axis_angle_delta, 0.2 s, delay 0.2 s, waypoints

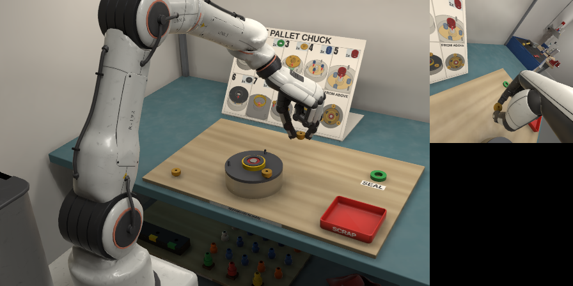R 673 -109 121, 0 1 -100, 40 -92 -1, 8, tips 22 46 176, 22 87 178, 9 63 89, -14 60 80, -31 60 72. Base. Camera -450 -595 776, 72 49 -49, 53 -85 -6

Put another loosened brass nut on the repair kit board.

position: 4.1 -5.1 -3.8; rotation: -0.02 0.00 -1.00 16.0; gripper: 0.0; thumb: 0.1 0.7 -0.2; index: 0.1 -0.8 -0.2; middle: 0.0 0.0 0.0; ring: 0.0 0.0 0.0; little: 0.1 0.0 0.0
base: 0.0 0.0 0.0
